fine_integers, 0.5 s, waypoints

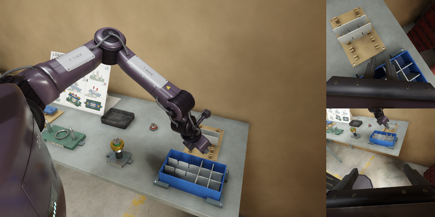R 363 -300 317, 26 78 -57, 95 -32 0, 110. L 608 195 117, 52 12 -84, 21 -98 0, 22. Base. Camera 243 -303 735, 30 76 -58, 93 -37 0
36306,-29993,31728,-19419,-13929,-10135,11000,60802,19538,11737,-29409,-3156,-8519,2210,0,0,0

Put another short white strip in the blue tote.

36303,-29956,31705,-19422,-13922,-10124,11000,65202,25337,11670,-30685,5405,-8895,2210,0,-8,-1
